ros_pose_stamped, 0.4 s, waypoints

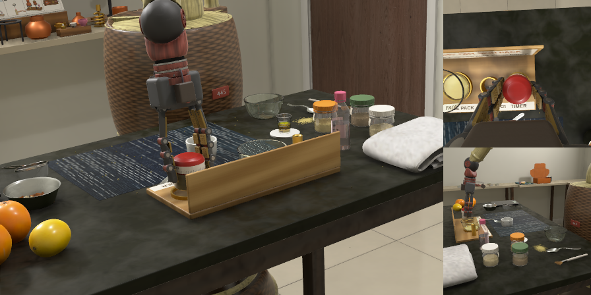R 623 -469 65, 18 -3 -98, -16 -99 0, 60. Camera 1656 -1292 540, -71 63 -32, 68 73 -6
pose: {position: {x: 0.6227, y: -0.4688, z: 0.0646}, orientation: {x: 0.993, y: -0.078, z: 0.090, w: 0.007}}
gripper: {position: 0.0604}

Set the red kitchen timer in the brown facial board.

pose: {position: {x: 0.6194, y: -0.4700, z: 0.0574}, orientation: {x: 0.993, y: -0.078, z: 0.090, w: 0.007}}
gripper: {position: 0.0509}
